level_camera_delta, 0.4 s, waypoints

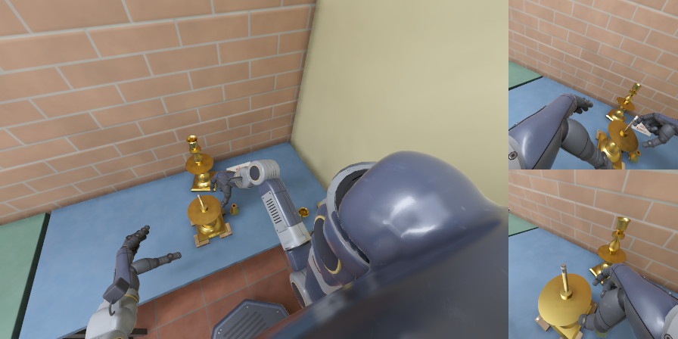R -129 601 373, -38 89 -26, -58 0 82, 40, tips 15 9 125, 15 84 126, 7 44 69, -10 41 61, -22 40 56. L -244 521 184, 43 55 72, 84 6 -54, 96, tips 15 12 123, 21 -106 124, 4 -106 125, -13 -107 122, -28 -104 102. Base. Camera 762, 0 77 64, 100 0 0

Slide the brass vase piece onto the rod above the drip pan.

R573590539499505499502t500498500i500501500m500500505r500500504l501500503 L500500500500500500500 B500500500
